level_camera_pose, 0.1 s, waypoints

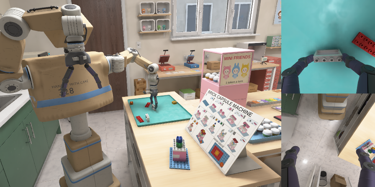R -239 210 689, 0 100 0, 80 0 60, 126, tips 0 -74 146, 0 74 147. L 82 586 1379, 0 100 1, -31 -1 95, 58, tips 0 37 146, 0 -37 146. Base. Camera 629, -1 33 94, 100 4 0
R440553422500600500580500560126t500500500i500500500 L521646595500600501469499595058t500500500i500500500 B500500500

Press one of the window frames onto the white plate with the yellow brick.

R440552422500600500580500560126 L521646595500600501470499595043t500477495i500534490 B501500500
